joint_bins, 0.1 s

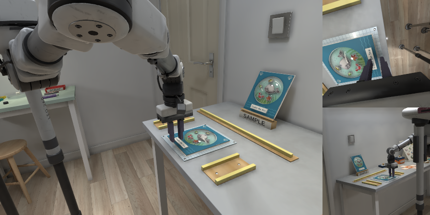R joints 49 108 -108 129 -87 65 145, 606 71 40, 1 0 -100, -93 -37 -1, 22. Torso joints 654. Base. Camera 564 -495 357, 0 94 -34, 100 -3 -8

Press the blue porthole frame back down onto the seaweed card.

126 129 131 123 132 130 125 52 128 128 128 128
